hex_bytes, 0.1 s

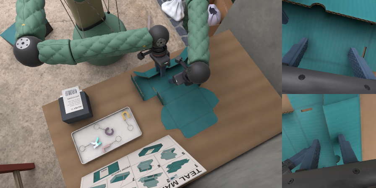R 115 801 399, 15 95 -28, -45 32 84, 36. L 208 832 383, -17 93 33, 89 0 46, 80. Base. Camera 849, 2 94 33, 100 -2 0

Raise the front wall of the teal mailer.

8047B6725800800800AD18078007FC800800800468800800800
